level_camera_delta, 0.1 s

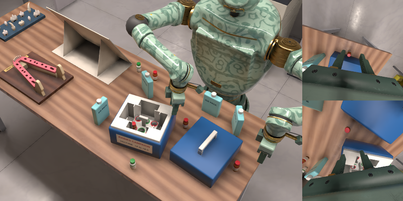R 95 1060 888, -8 100 2, 8 3 -100, 44. L 405 1032 643, 0 100 1, -53 0 -85, 44. Base. Camera 1215, 0 75 66, 100 0 0

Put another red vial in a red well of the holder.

R548530509498525504500 L500500500 B500500500
